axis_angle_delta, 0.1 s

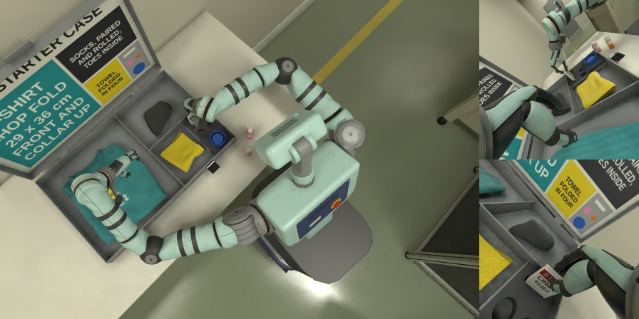R 580 112 104, 0 1 -100, 99 12 0, 8, tips 13 29 104, 18 49 105, 3 51 105. L 531 403 168, 6 -14 -99, -40 90 -15, 47, tips 12 -10 104, 18 -69 105, 3 -70 105. Base. Camera 106 271 1220, 19 -16 -97, -64 -77 0

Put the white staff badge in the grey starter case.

right position: -0.1 0.0 -0.2; rotation: 0.24 -0.66 -0.71 1.4; gripper: 0.0; thumb: 0.2 1.1 -0.3; index: 0.0 -0.7 -0.2; middle: 0.0 -0.3 -0.1
left position: 0.0 0.0 0.0
